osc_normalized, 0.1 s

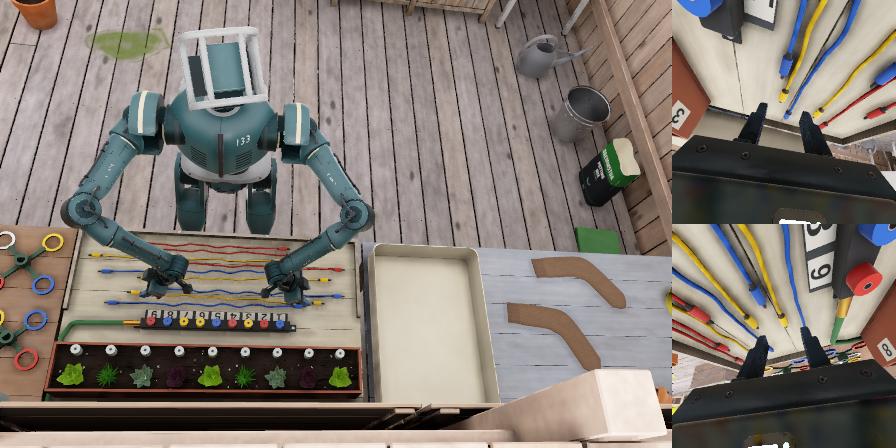R 414 -224 73, -2 -53 -85, 99 -10 4, 46. L 431 285 76, 2 54 -84, -100 -4 -5, 46. Base. Camera 1037 92 1775, -45 15 -88, 3 99 16

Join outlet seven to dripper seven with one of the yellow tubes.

[-0.005, -0.008, -0.028, -0.051, 0.022, 0.026, 0.17, 0.004, 0.014, -0.038, 0.058, 0.020, -0.035, 0.17, 0.000, 0.000, 0.000]
